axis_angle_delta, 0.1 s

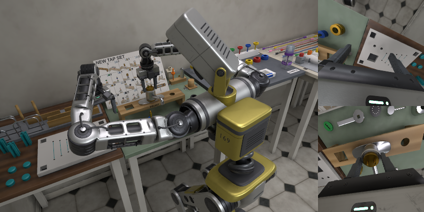R 477 65 946, 1 0 -100, -18 -98 0, 54. L 360 380 980, 0 0 -100, 0 100 0, 110. Base. Camera -442 565 1535, 71 -42 -56, -56 -83 -8

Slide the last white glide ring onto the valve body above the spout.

right position: 0.0 0.0 0.2; gripper: 6.5
left position: 2.1 -1.4 -0.4; rotation: -0.07 -1.00 0.00 0.7; gripper: 9.4
base: 0.0 0.0 0.0
